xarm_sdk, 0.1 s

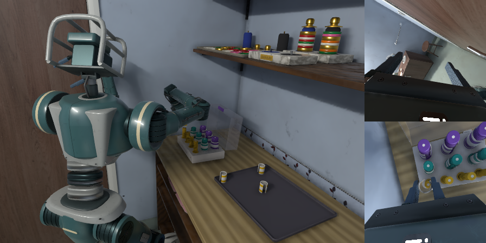R 601 -171 160, 26 -34 -90, -80 -60 0, 30. L 243 329 451, -49 75 -44, 45 -22 -87, 110. Base. Camera -659 -573 667, 88 30 -36, 32 -95 1
right.set_servo_cartesian([601.3, -171.2, 160.1, -179.8, -25.7, -53.0])
right.set_gripper_position(233)
left.set_servo_cartesian([243.1, 329.4, 451.3, -117.0, -13.6, 39.7])
left.set_gripper_position(850)
base.move(0.0, 0.0, 0.0)

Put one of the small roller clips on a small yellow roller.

right.set_servo_cartesian([596.4, -170.0, 149.1, -179.8, -25.7, -53.0])
right.set_gripper_position(197)
left.set_servo_cartesian([243.2, 329.6, 451.4, -117.0, -13.6, 39.7])
